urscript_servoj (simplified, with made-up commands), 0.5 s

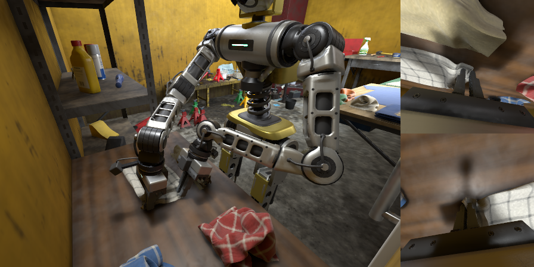R joints 56 -18 -65 37 34 -78 -129, 507 98 835, 17 -2 -99, 2 -100 3, 4. L joints 18 27 -53 114 8 -85 58, 405 104 839, 48 -1 -88, -2 100 -2, 10. Torso joints 483. Base. Camera 580 517 1269, -46 -76 -46, -85 52 -2
right: servoj([0.9728, -0.3222, -1.1387, 0.6539, 0.5983, -1.3672, -2.2460])
right: rq_move(246)
left: servoj([0.3159, 0.4771, -0.9250, 1.9877, 0.1316, -1.4824, 1.0171])
left: rq_move(232)
set_torso([0.483])
set_base([0.000, 0.000, 0.0000])

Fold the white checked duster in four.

right: servoj([0.9700, -0.3263, -1.1386, 0.6385, 0.5996, -1.3547, -2.2497])
right: rq_move(255)
left: servoj([0.3194, 0.4770, -0.9211, 1.9837, 0.1428, -1.4855, 1.0122])
left: rq_move(244)
